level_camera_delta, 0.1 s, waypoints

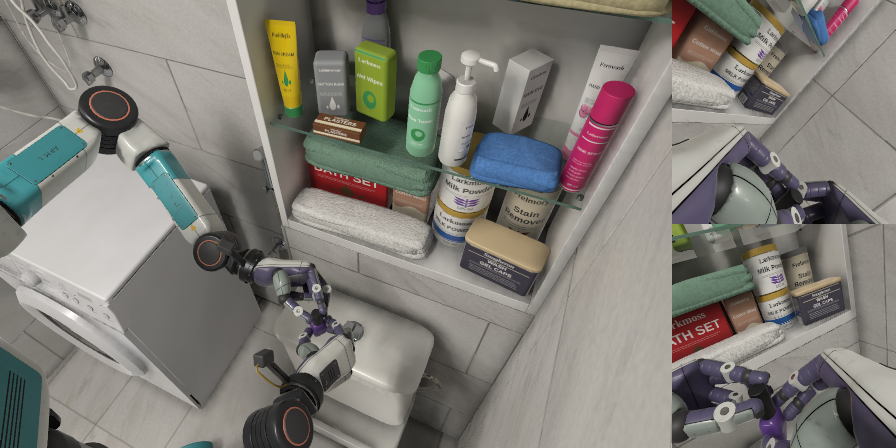R -74 729 345, -28 58 77, 94 0 34, 23, tips 15 28 122, 25 66 123, 5 65 123, -8 29 65, -17 31 56. L -79 693 361, 46 19 -87, -88 -5 -48, 12, tips 15 -33 122, 24 -59 122, 7 -60 122, -8 -28 66, -17 -31 57. Camera 1755, -5 78 62, 100 6 0

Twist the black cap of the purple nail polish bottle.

R500500500500500500506t500495500i500505500m500506500r500500501l501500501 L499499500500500500488t502481493i498509498m499508496r500500498l500500500
